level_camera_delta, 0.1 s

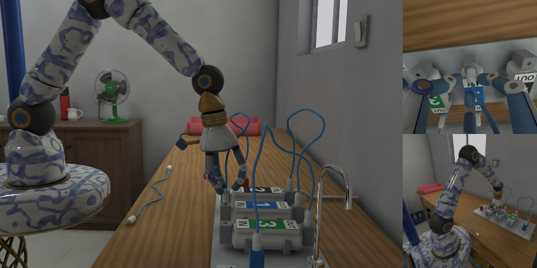R 57 271 823, 17 99 -4, 65 -8 76, 27, tips 0 -22 147, 18 11 147, -18 11 147. Base. Camera 384, 0 17 98, 100 1 0

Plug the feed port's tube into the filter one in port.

R499500500500500500499t500501500i500500500m501500500 B500500500
